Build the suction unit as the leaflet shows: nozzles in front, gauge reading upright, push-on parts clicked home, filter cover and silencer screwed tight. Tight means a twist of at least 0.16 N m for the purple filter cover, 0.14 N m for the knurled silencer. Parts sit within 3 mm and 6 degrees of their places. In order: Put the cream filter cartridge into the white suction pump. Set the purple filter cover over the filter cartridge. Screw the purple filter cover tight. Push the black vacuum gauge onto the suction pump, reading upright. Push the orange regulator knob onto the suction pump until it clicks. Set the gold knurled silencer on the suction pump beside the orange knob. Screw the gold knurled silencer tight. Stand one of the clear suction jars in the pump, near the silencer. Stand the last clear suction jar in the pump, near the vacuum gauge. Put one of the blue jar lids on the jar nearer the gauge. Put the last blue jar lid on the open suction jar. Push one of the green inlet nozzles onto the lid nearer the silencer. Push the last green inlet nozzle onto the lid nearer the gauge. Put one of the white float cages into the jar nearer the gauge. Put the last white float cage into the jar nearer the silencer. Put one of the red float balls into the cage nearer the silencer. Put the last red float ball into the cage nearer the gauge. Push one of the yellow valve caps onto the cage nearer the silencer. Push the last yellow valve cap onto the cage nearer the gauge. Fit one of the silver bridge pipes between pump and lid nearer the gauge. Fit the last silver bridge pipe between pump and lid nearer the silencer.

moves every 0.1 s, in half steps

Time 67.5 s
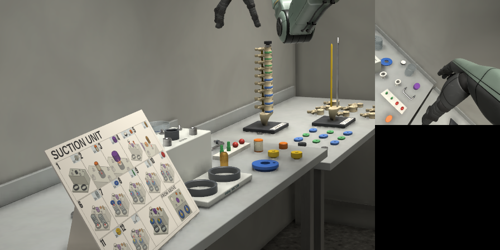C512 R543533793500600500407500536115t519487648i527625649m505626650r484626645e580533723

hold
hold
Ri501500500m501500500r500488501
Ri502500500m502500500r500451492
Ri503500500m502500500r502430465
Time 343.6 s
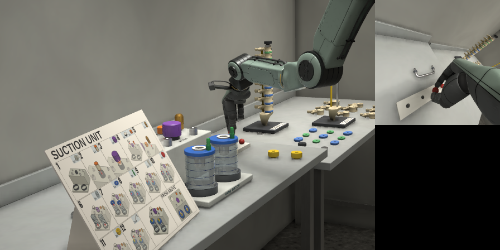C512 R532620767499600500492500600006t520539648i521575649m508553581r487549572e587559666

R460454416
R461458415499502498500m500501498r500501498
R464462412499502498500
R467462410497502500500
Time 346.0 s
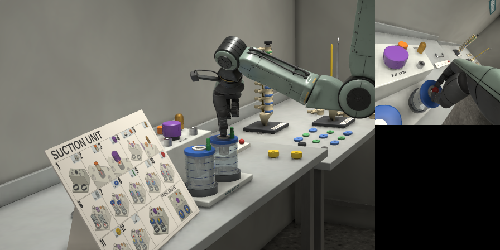C512 R522602686500600500500500600006t520539648i521575649m508554578r487551569e604570629

hold
R500502500
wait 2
Rt500502500i500498500
Rt500501500i500501500
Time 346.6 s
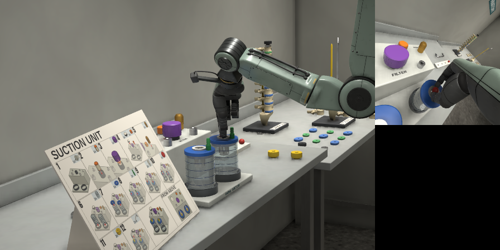C512 R522602686500600500500500600006t520539648i521575649m508554578r487551569e604570629

Rt500499500
hold
Rt500498500i500501500
Rt500498500
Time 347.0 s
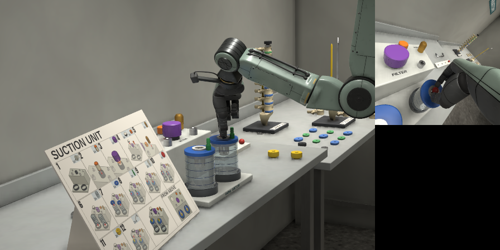C512 R522602686500600500500500600008t520538648i521576649m508554578r487551569e604570629

Rt500497500i499503500
hold
hold
Rt500498500m500499503r500499503
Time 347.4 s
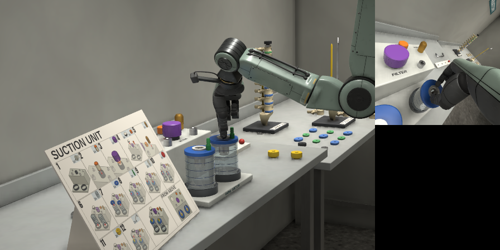C512 R522602686500600500500500600013t520535648i520579649m508554578r487551569e604570629

Rt500497500i500501500m500499506r500499506
R500498500m500501505r500498507
R500486500t500498501i500501501m500501505r500499506
R500466500500498500500m499501504r500499504
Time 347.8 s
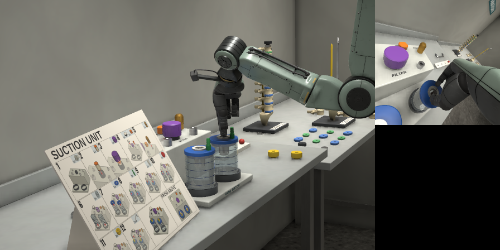C512 R522601686500600500500500600016t519532648i520581650m508554584r487548577e604570629

R505456515500494500500
R510458539500494500500t500499500m500500502
R515474566500494500500m500500502r500500501
R518496592500492500500
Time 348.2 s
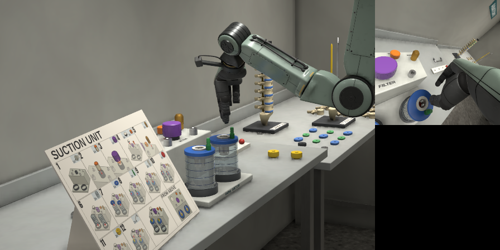C512 R524593697500600500495500600017t519531649i520581650m508554588r487548579e601570631

R522514605500492500500m500499502
R523522607500492500500
R524530605503492500500
R523532604503494500500
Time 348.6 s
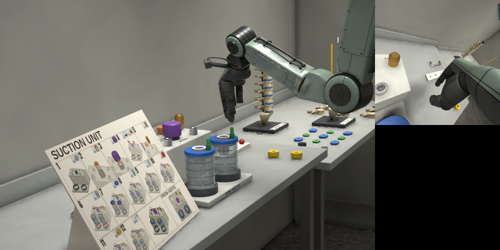C512 R529598721500600499488501599017t519531649i520581650m508553589r487548580e599569637

R523534604503494500500
R522534605503492500500
R523534604501492502500
R522534605501492502500
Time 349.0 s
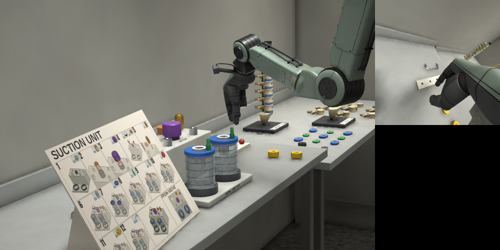C512 R534605744500600499483501598017t519531649i520581650m508553589r487548580e596567647

R522536602503494500500
R522536602503494500500
R522536602503492500500
R520538604503492500500
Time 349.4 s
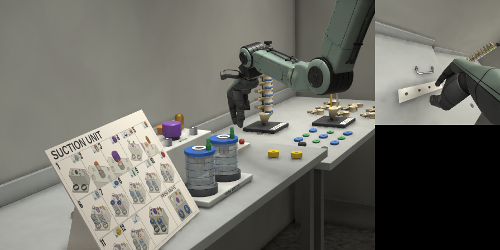C512 R539613767501600499477501597017t519531649i520581650m508553589r487548580e592562662

R521540595501494502500
R519540584501494502500
R514538572504494502500
R510538552504494502500
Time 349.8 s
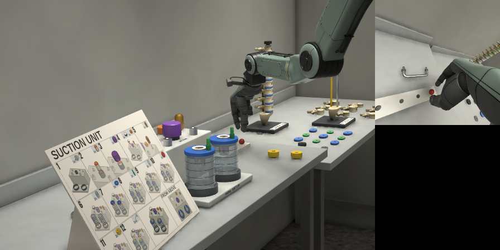C512 R542621783500600499473501596017t519531649i520581650m508553589r487548580e590553678

R507536533
R502522517
R500508506
hold
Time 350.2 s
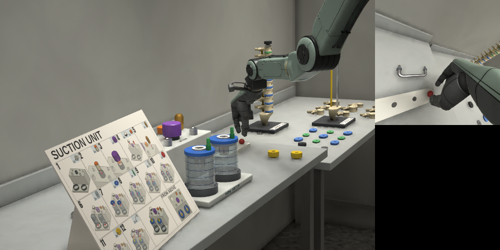C512 R543626788500600500471500596017t519531649i520581650m508553589r487548580e589549683

hold
R499500498500498500500
hold
R502506499
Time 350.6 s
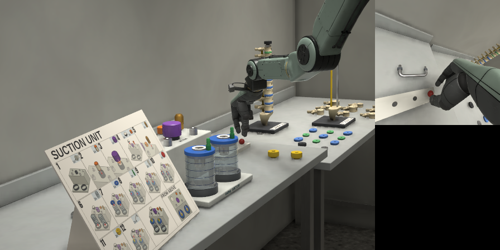C512 R543626788500600500470500596017t519531649i520581650m508553589r487548580e589549683

R502514499
R500524497
R499530498
R500530500
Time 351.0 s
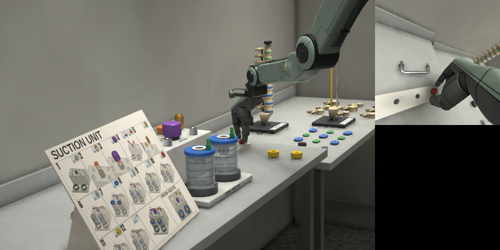C512 R543632787500600500470500595017t519531649i520581650m508553589r487548580e589548684

R500520500
R500512500
hold
hold
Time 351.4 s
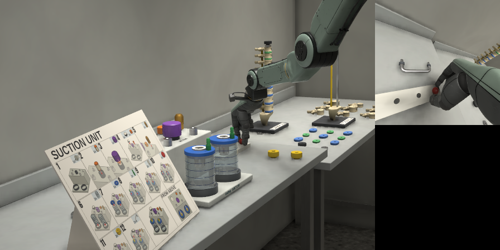C512 R543634788500600500470500596017t519531649i520581650m508553589r487548580e588547686

Ri499501500
hold
R502502499499500498500i499501499
R502504499
hold
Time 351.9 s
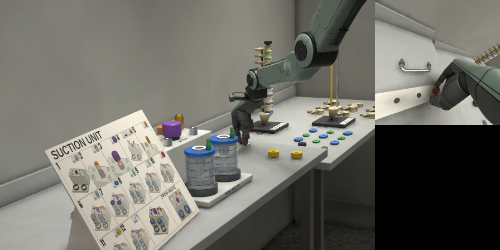C512 R544634787500600500470500595017t519531649i520582650m508553589r487548580e588547686

hold
Rt500505499i500497499
Rt501512497i501490498m500500497r500500497
Rt501516496i502486497m500500496r500500496
Rt501509498i501492499m500500496
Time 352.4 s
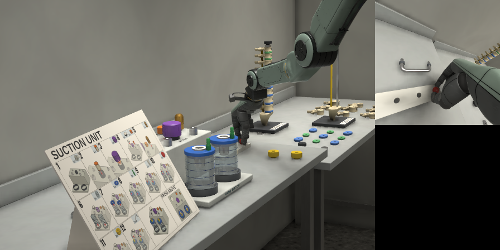C512 R544634787500600500470501595006t520539647i521575648m508553587r487548577e588547686

Rt500502500i500498500m500500496r500500496
Rt500500501i500501501m500500496
Rt500502500i500499500m500500496r500500497
Ri500498500m500500496r500501497
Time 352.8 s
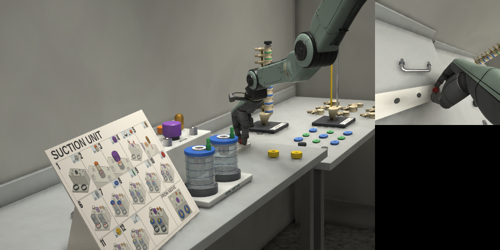C512 R544634787500600500470500596006t519539648i521575649m508553581r487548573e588547686

Rt501503500m500500496r500501497
R500490500500494500500m500501497r500501498
R500470500500486500500t501504499r500501498
R499446496500480500500t500504499i500496499r500502499
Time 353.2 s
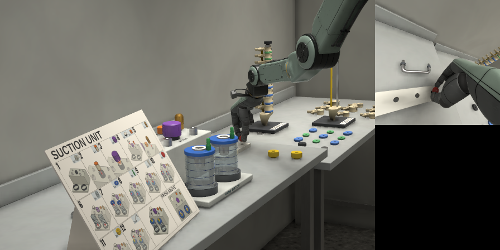C512 R543630787500600500464500593006t520539648i521575649m508554577r487550569e589548685

R495428485500474500500
R492420475500470500500
R488422458498466501500
R482428442498464501500
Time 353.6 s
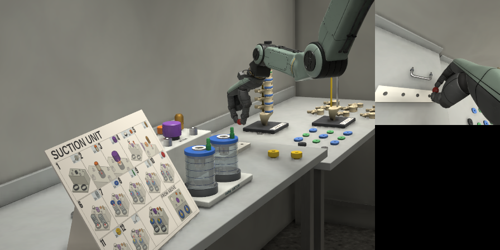C512 R542615782500600500446500584006t520539648i521575649m508554577r487551569e593553679

R477436424498464501500
R473448410497462500500
R469462400497462500500
R467472397497462500500
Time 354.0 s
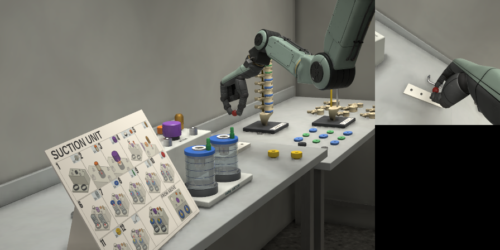C512 R535602760500600501422499563006t520539648i521575649m508554577r487551569e595560668

R468482395497462500500
R467488394497460500500
R467490394497460500500
R467490394497462500500
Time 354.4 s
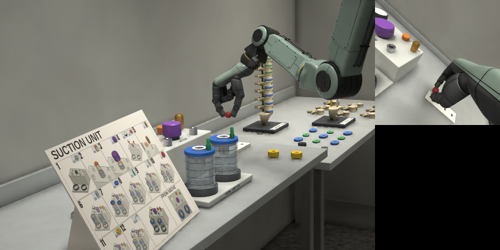C512 R529599740500600501409500540006t520539648i521575649m508554577r487551569e597564657

R466490392497462500500
R466490392497462500500
R467490394497462500500
R469490393497460500500
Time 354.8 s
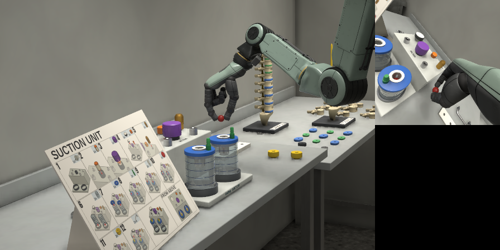C512 R522597713500600501400500509006t520539648i521575649m508554577r487551569e598567649

R467488391497460500500
R466488392496462501500
R467490394496462501500
R467492394498462501500
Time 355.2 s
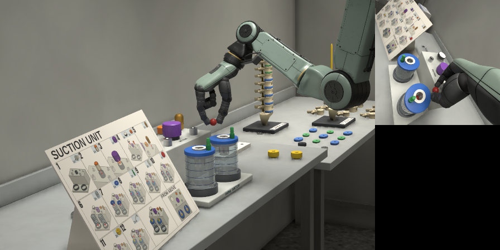C512 R515594689500600500402500479006t520539648i521575649m508554577r487551569e598568643

R466492392498462501500
R466496392497462500500
R468502395497462500500
R468510398497462500500
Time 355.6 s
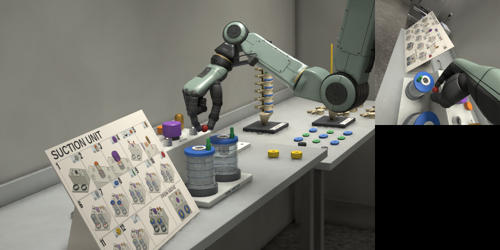C512 R509593669500600501411500455006t520539648i521575649m508554577r487551569e596568638

R475520421497466500500
R484528451498474501500
R492522475498486501500
hold
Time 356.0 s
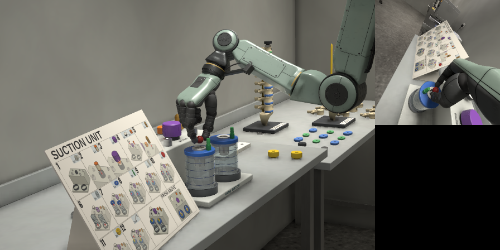C512 R505598657500600500421500439006t520539648i521575649m508554577r487551569e595568637

hold
hold
hold
R498510501
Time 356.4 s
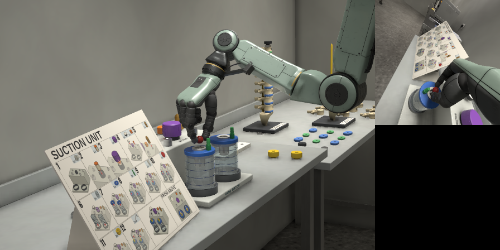C512 R505598657500600500421500439006t520539648i521575649m508554577r487551569e595568637

R500520503
R500520503
R500514500
R500508500
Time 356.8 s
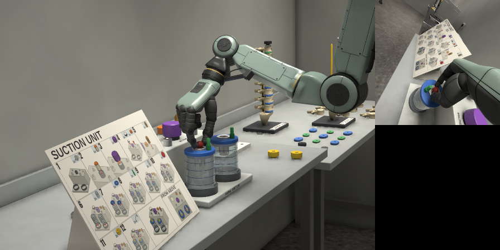C512 R505602657500600500421500439006t520539648i521575649m508554577r487551569e596569636

hold
hold
R500500500
hold
hold
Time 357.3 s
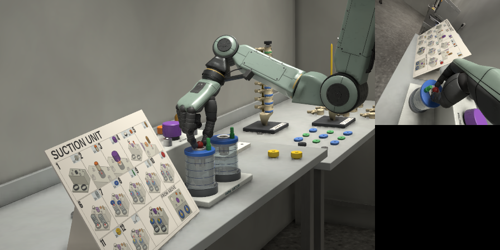C512 R504602657500600500421500439006t520539648i521575649m508554577r487551569e596569636

hold
Rt500502500i500498500
Rt500501500i500499500
Rt500499500i500501500
hold
Rt500499500i500501500
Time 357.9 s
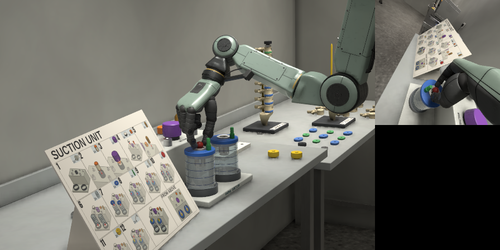C512 R505602657500600500421500439008t519538648i521576650m508554577r487551569e596569636

Rt500499500i500501500
Rt500498500i499502500
Rt500496500m500500502r500499502
Rt500496500i499502500m500498504r500498505
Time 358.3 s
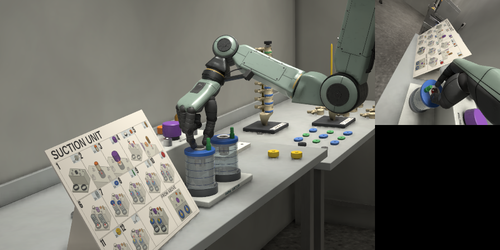C512 R505602657500600500421500439011t519536648i520578650m508554578r487551570e596569636

Rt500496500i500502500m500499504r500499506
Rm500497506r500499506
Rm500498505r500499505
R500496500m500499504r500499504
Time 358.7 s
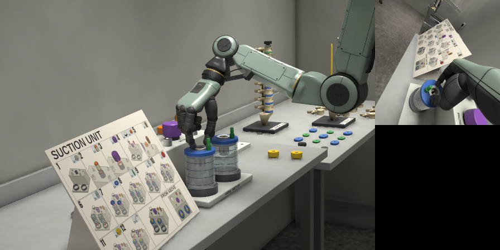C512 R505602657500600500421500439014t519532648i520580650m508551584r487549577e596569636

R500486500m500500503
R500478500m500501502
R500474500m500501502
R500478500
